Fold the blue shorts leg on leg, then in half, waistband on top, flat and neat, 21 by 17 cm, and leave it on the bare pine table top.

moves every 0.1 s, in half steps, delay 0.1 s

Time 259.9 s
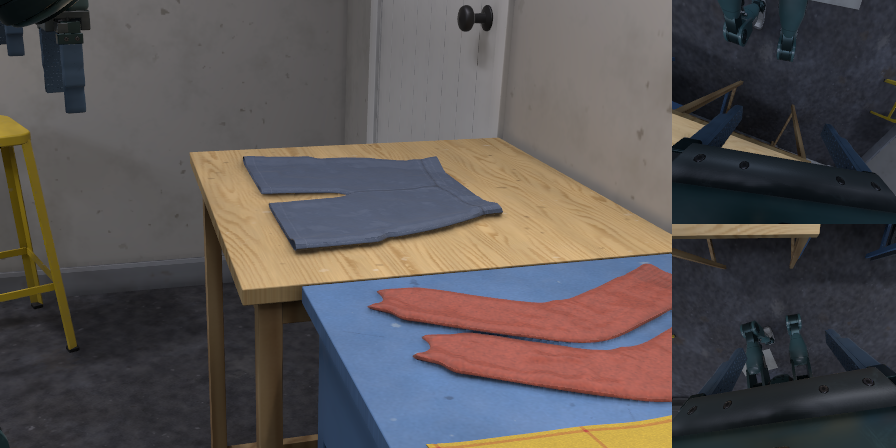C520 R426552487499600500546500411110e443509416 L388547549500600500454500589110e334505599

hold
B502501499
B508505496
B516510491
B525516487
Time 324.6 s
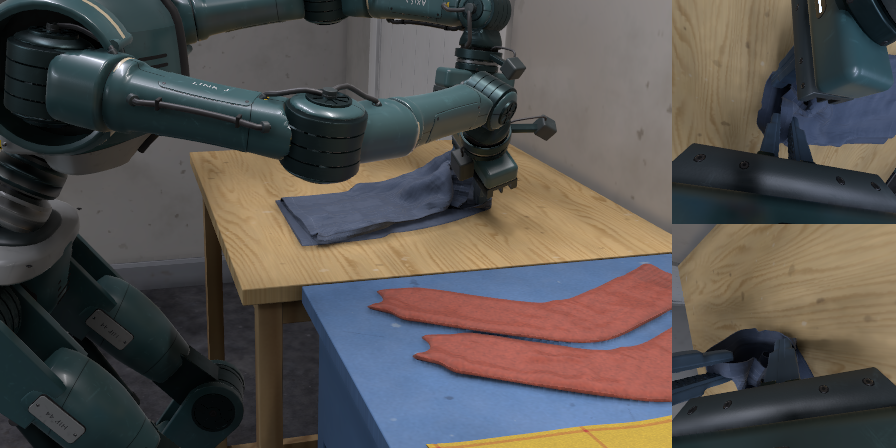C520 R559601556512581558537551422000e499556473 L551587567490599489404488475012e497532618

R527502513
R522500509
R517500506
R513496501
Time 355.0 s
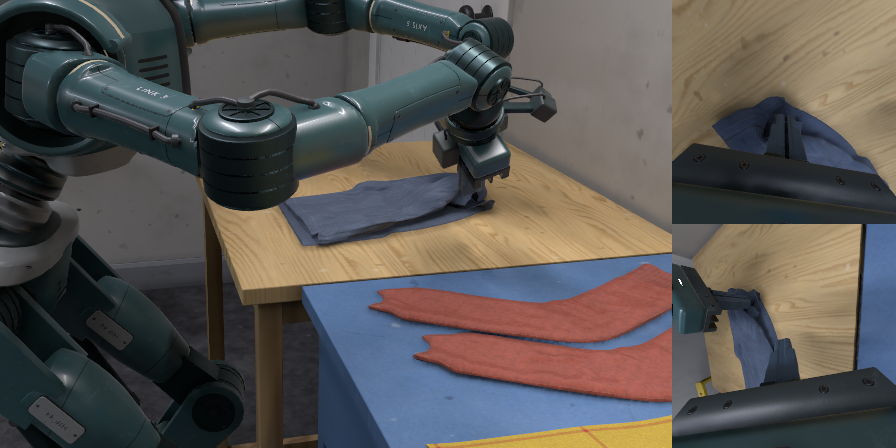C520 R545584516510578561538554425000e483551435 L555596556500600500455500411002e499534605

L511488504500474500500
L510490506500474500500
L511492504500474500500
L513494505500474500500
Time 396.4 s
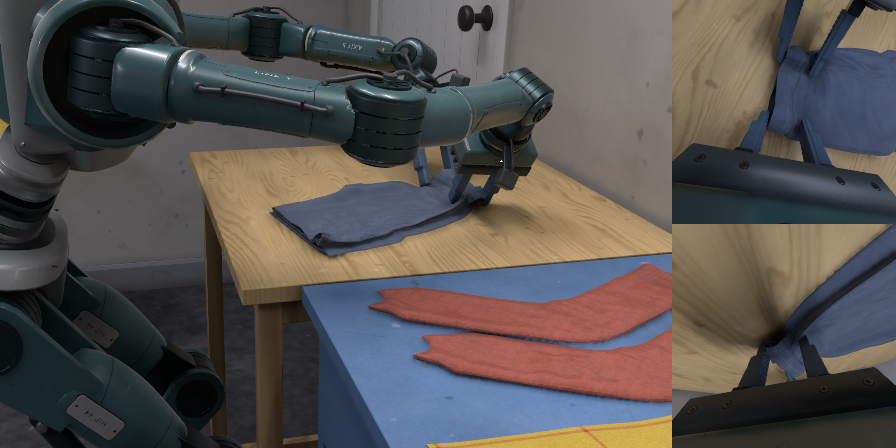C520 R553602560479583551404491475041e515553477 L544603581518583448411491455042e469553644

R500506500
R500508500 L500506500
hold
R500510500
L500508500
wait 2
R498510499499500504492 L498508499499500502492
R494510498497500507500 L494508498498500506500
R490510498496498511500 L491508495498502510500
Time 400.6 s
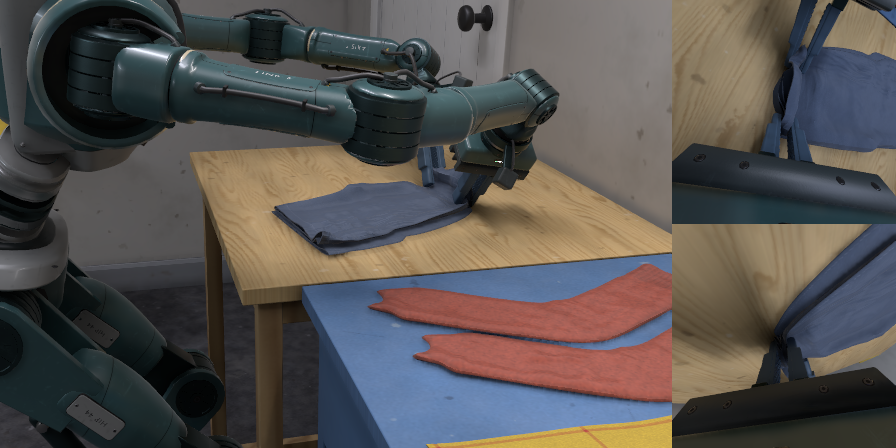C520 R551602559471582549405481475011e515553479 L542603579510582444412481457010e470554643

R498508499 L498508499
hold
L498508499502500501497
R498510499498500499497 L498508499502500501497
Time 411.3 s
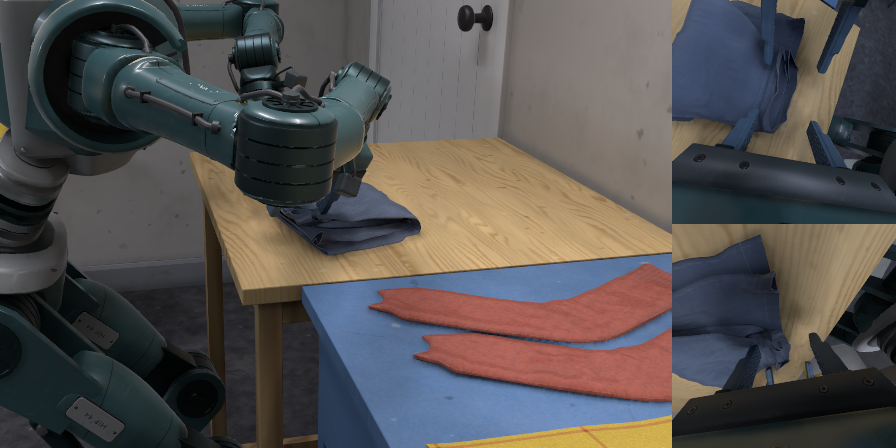C520 R488597528462583541415487449068e491550433 L480597548515583446411487456068e464547651

R484498492498500506500 L483500494498500506500
R484500492498500506500 L485500494498500506500
R488502493 L488500493498500506500
R489502496497500503500 L490502494
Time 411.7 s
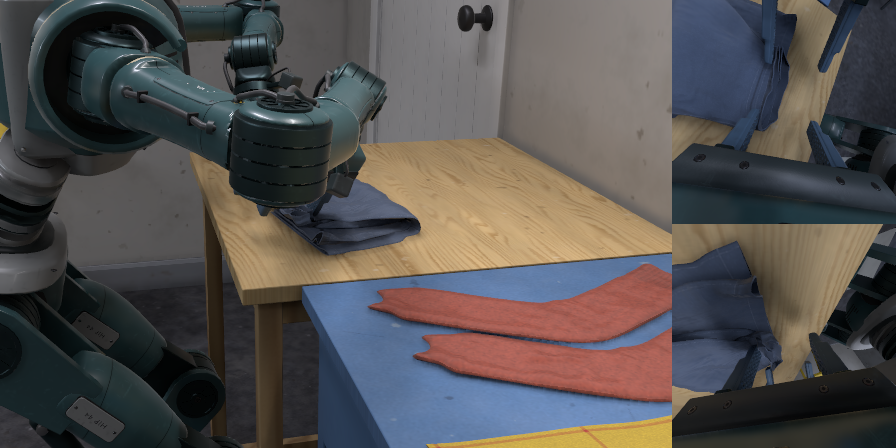C520 R485596526459582539416482449068e490550432 L476597546511583445412483456068e465547651

R491504496 L491504496497500501500
R493504497 L493504497
R497504497 L496504499
R500504500 L500504500
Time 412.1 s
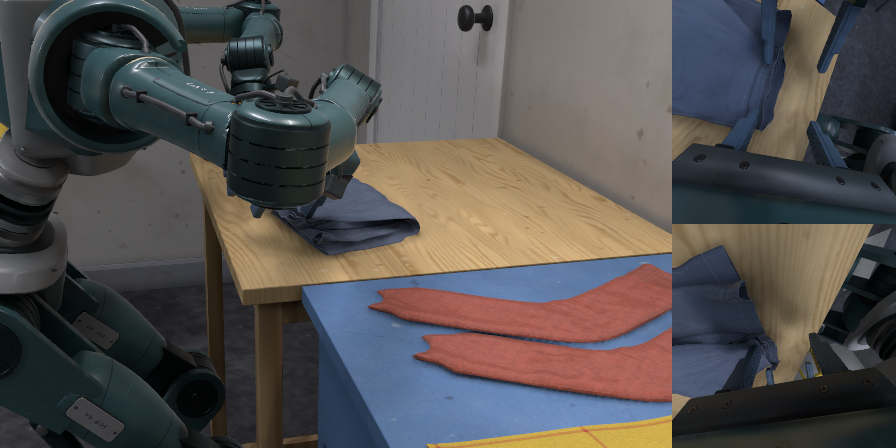C520 R483597526458582538416481449068e489550431 L475597545511582444412481456068e465549651

R500504500 L500504500
hold
hold
hold
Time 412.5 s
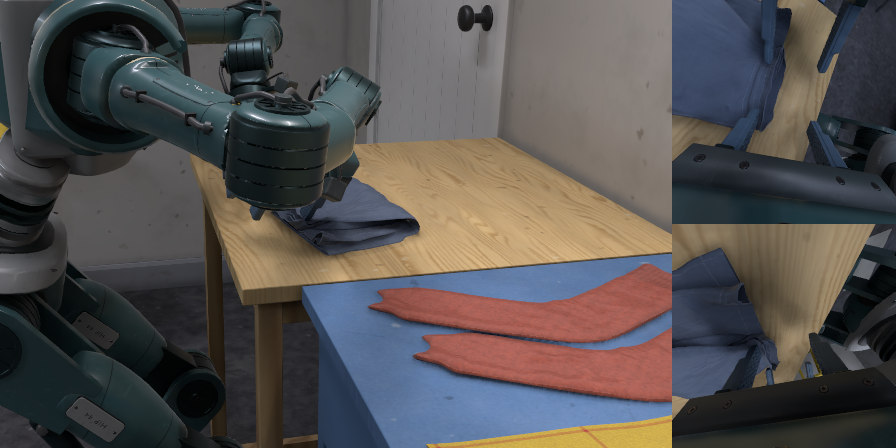C520 R483598525458582538416481449068e489550431 L475598545511582444412482456068e465549651

R498498499 L498498499501502503500
R494494498500498500500 L495496496
R491496496 L493496495
R489498496 L491498496
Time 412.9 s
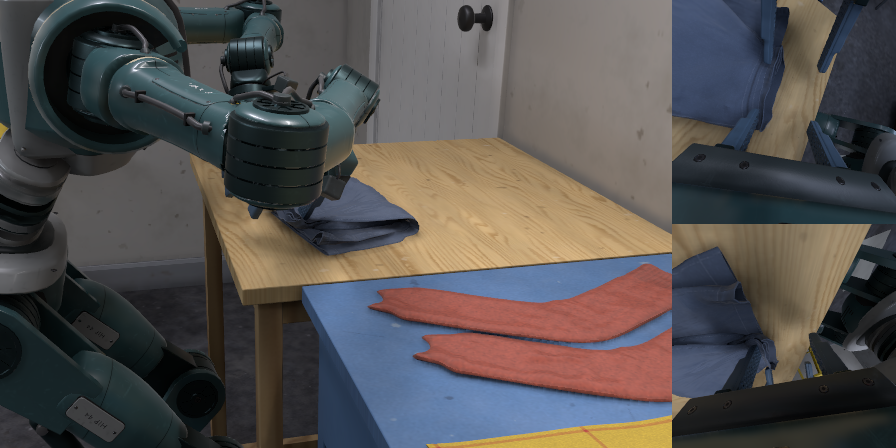C520 R482597525458582538416481448068e489550431 L474597545509583444412481457068e466548650

R491502495 L491502496
R493504495 L493504495
R494506498 L494506498
R496506499 L496506499
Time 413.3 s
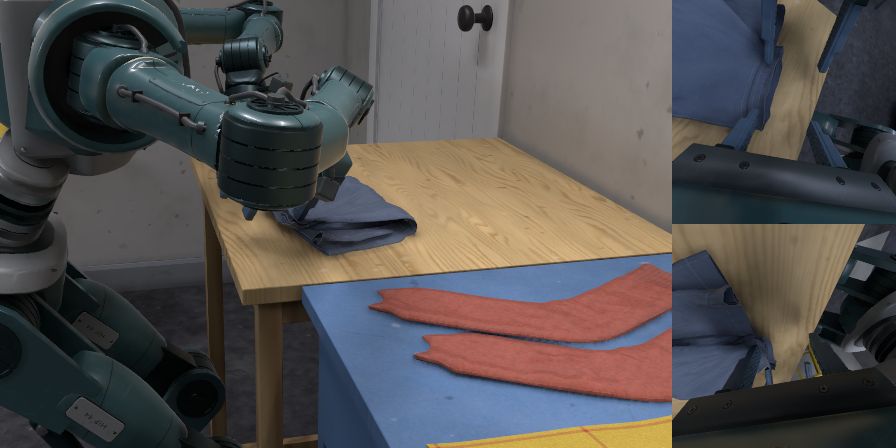C520 R480598524458582538416481448068e488550430 L472598544509583444412481457068e466549649

R500506500 L498506499
R500506500 L500506500
hold
hold
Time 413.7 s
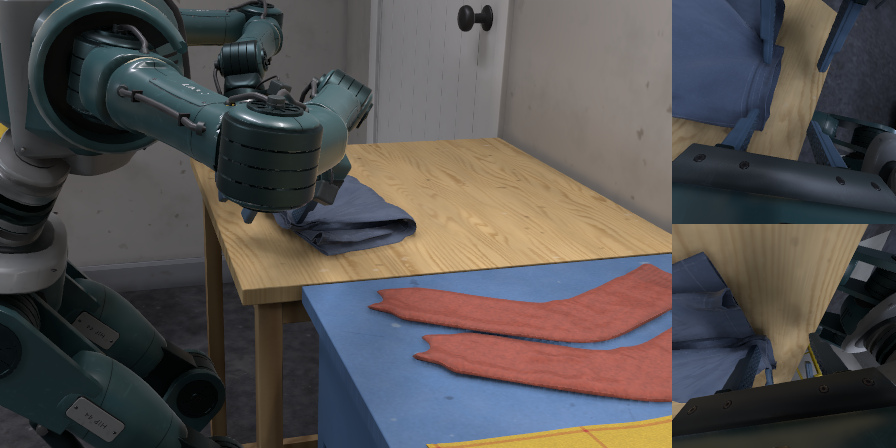C520 R480598524458582538416481449068e488550430 L472599544509583444412481457068e466550649

hold
R502502501499500502500 L502498501500498500500
R504500501 L504496501
R504498501 L504494501
R506494502 L506492502
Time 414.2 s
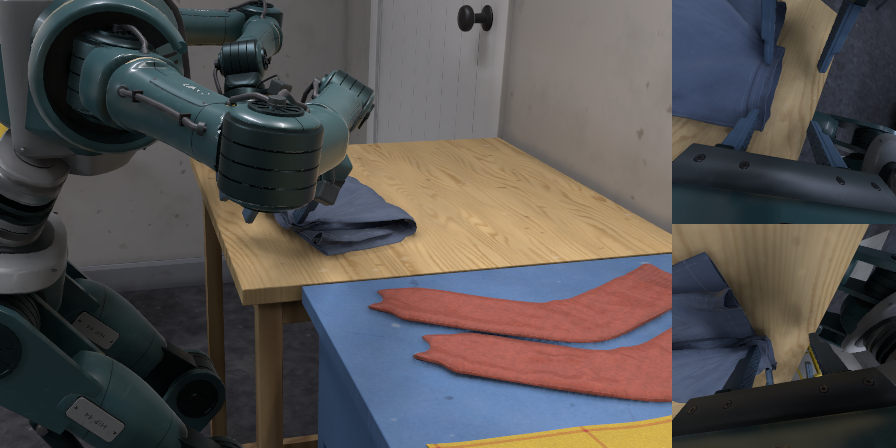C520 R481598524458582538416481449068e488550430 L472598544510583444412481456068e466549649

R506492502 L506490502
R506488502 L506488502
R504482501 L504484501
R504476501 L502478501
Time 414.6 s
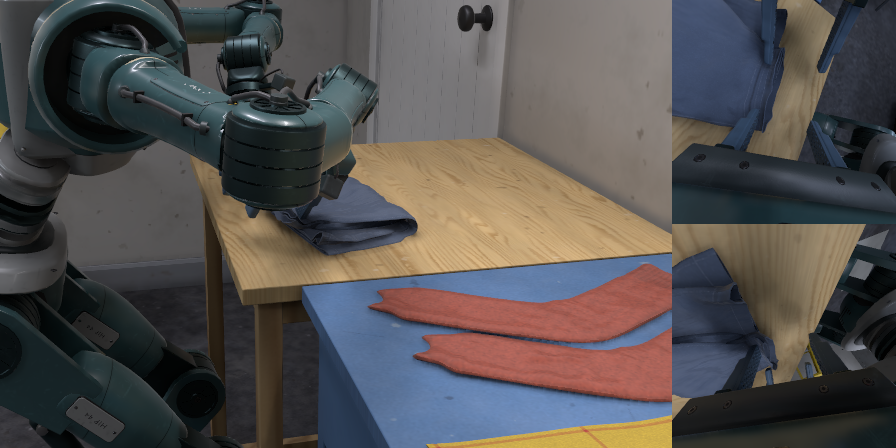C520 R482596525458582538416481449068e489550431 L474596545510583444412481456068e466548650

R503468503501500498500 L502468501501500498500e502472501
R503462503503500497500e500492500 L504462501501500496500e500466500
R506456502504500495500e499482497 L505458504502500494500e499464497
R512454502505500493500e499480497 L510454506503500493500
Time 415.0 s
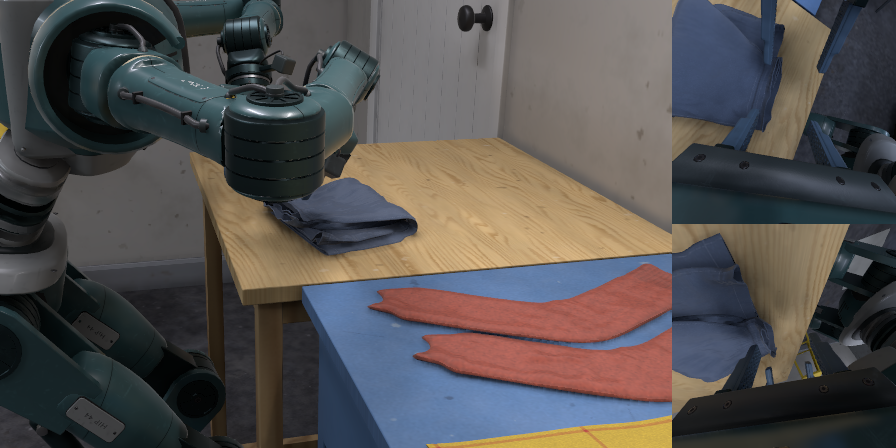C520 R483588525459582539416483448068e489547431 L474588545512583445412483456068e465541650

R530452501504502489500e500482500 L522452515506500490500
R546456498503502486500 L534454524511500489500
R553456495503502486500 L537456527511500489500
R551458496502502488500 L537458527508500490500
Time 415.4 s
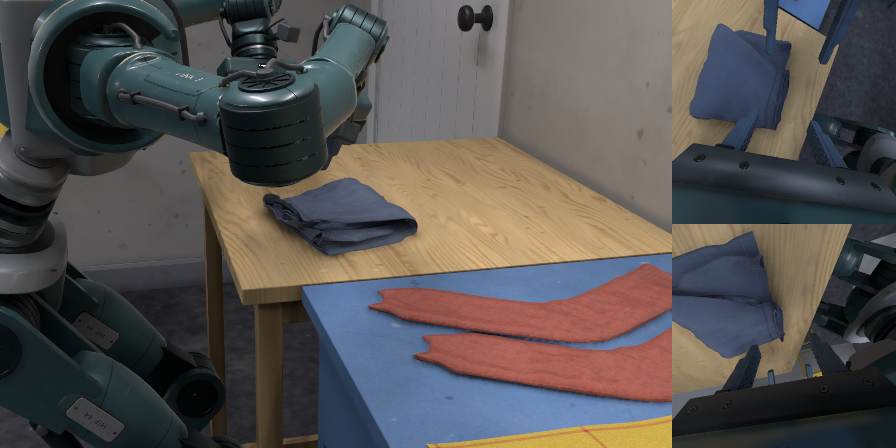C520 R491578525468585542414493449068e489544431 L480578550518585450411493455068e463533651

R546462496502502488500 L533460526507500492500
R542468497504502489500 L528466522507500492500
R536472497504502491500 L523472517507500492500
R529478498500502494500 L520478514507500494500
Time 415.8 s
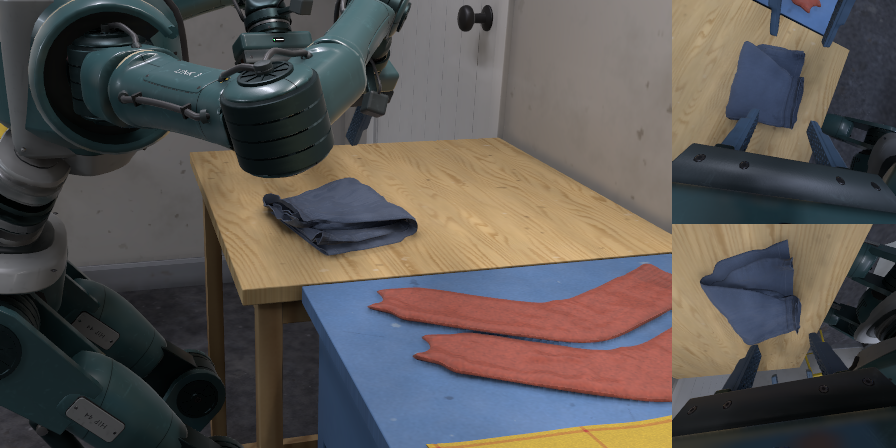C520 R500571524475586545413501450068e489542432 L486570554524586455411501455068e461529652

R520486499500502496500 L514484509
R511492500 L509490505501500498500
R504494500501500498500 L503496503501500498500
R502498501
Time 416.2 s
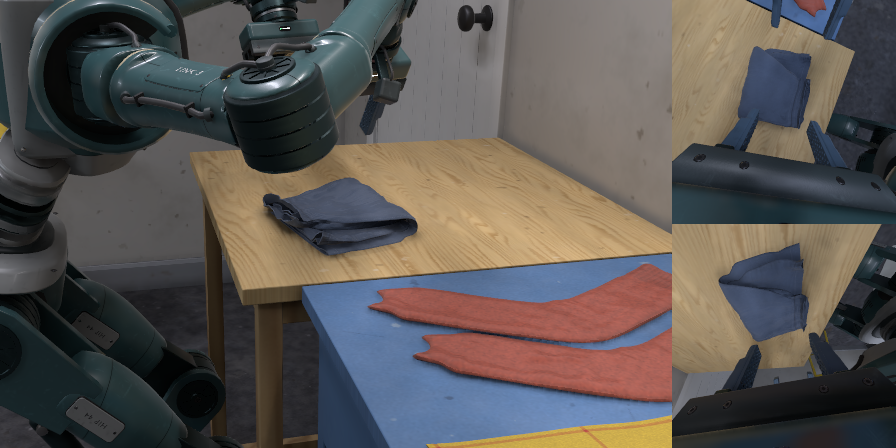C520 R503568524477587545413503451068e490542432 L489568556525586456411503455068e461528653

L500500500
hold
R501500498500500500540 L500500500500500500540
R502498494500500500540 L498498506502500501540
R505496487498500499537 L493496512502500501536
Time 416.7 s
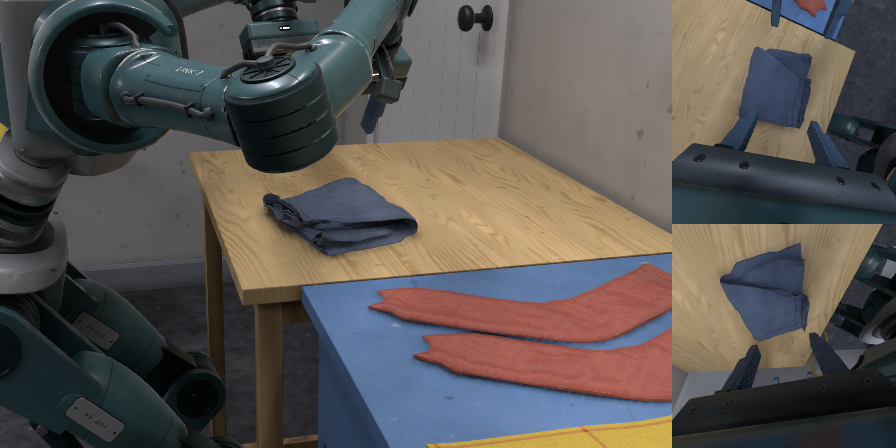C520 R503568524477587545413503451073e490542432 L489568556525586456411503455074e461528653

R509494476 L487494523502500501500
R515490465497500497500 L481492533504500501500
R520488454495502496500 L477488543506500502500
R525486447493502495500 L474486550507500505500
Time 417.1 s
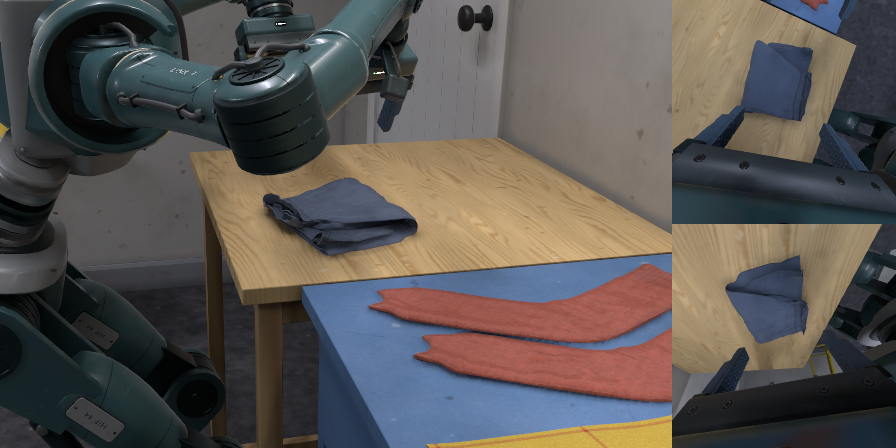C520 R506566518479588543413503451110e487541429 L485566562524588459411504455110e455527658

R526484444491500496500 L472484556509500505500
R527484440491500496500 L469484559509500505500
R528484438493500495500 L469482559507500503500e447494533
R528482438493500495500 L469482559507500503500e442494534
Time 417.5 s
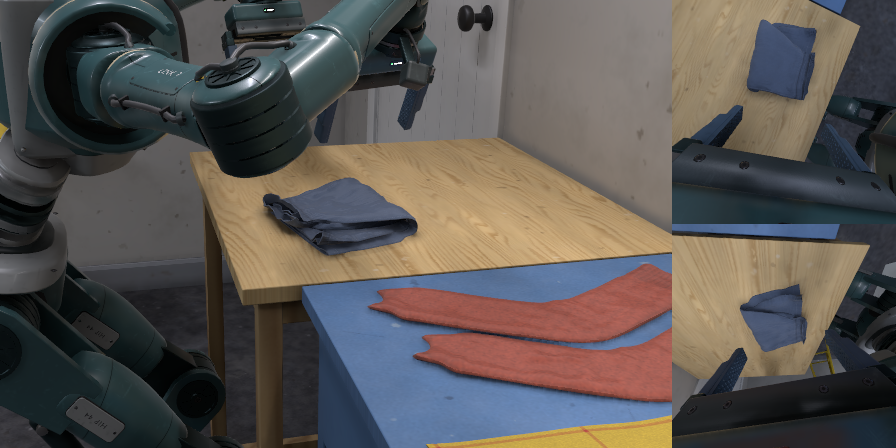C520 R512563505482590539413503451110e482541426 L479563574522591464411503455110e445526665

R527482442493500495500 L470484557509500505500
R525486445493500497500 L474486552507500505500
R520488452493500497500 L476488545506500502500
R517490462493500495500 L479490539506500502500
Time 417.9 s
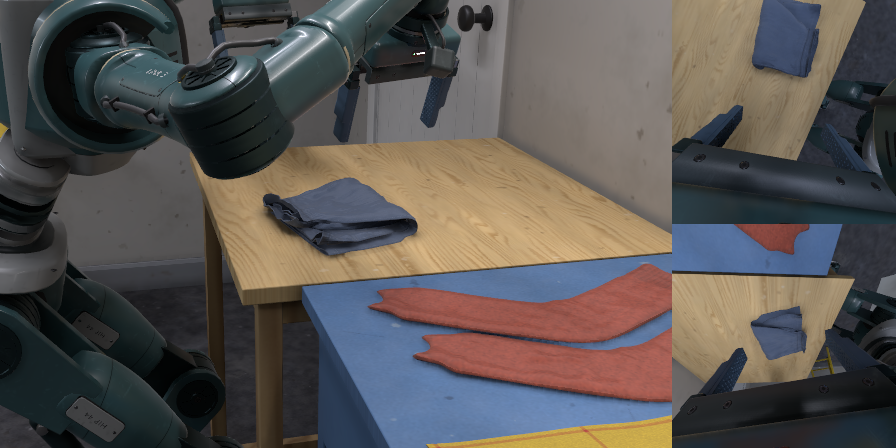C520 R517560493484593534413503451110e480541425 L473559586519593468411504456110e434527670

R513492473 L485492528505500504500
R509494482 L492494516
R504498491498500499500 L497498507502500501500
hold
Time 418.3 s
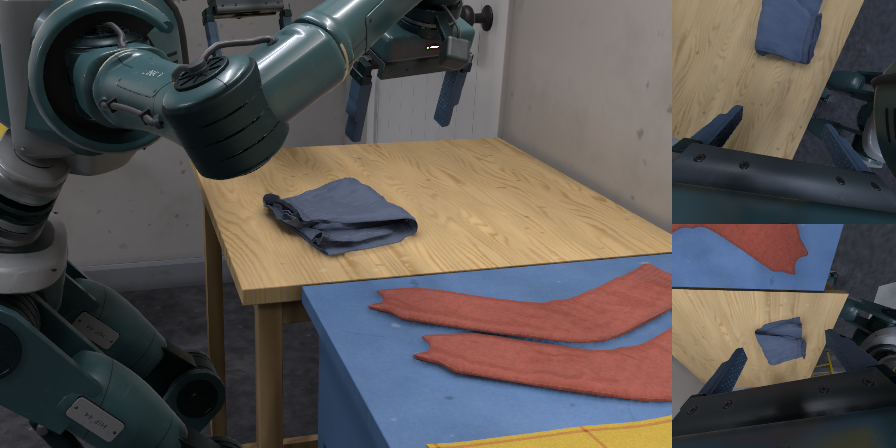C520 R520558488486594532413504451110e479540424 L470558591518594471410503456110e430527672

R500500500 L500500500
hold
hold
hold
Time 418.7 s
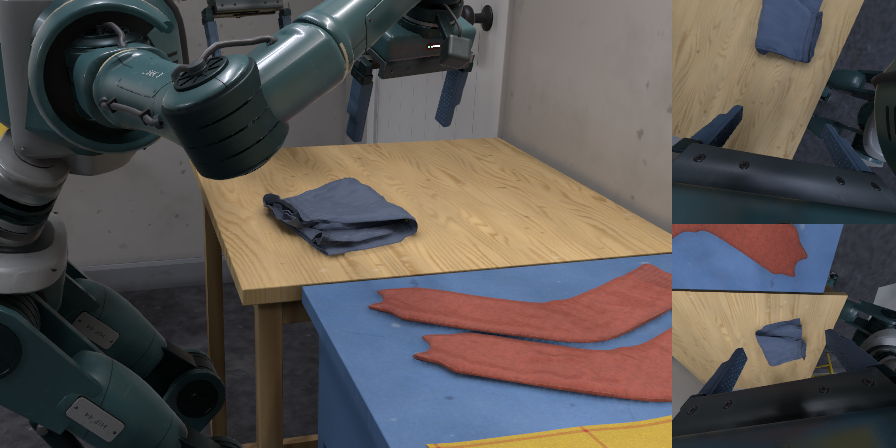C520 R520558487486594532413504451110e479540424 L470558591518594471410503456110e430527672

hold
hold
hold
hold
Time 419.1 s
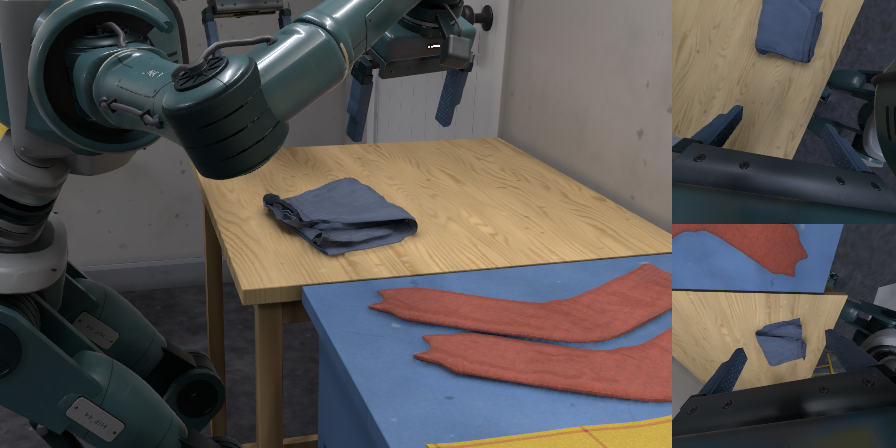C520 R520558487486594532413504451110e479540424 L470558591518594471410503456110e430527672

hold
hold
hold
hold
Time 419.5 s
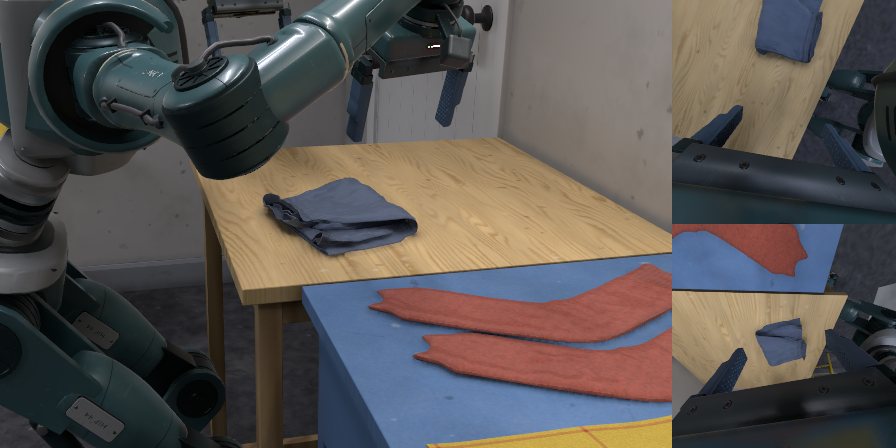C520 R520558487486594532413504451110e479540424 L470558591518594471410503456110e430527672

done
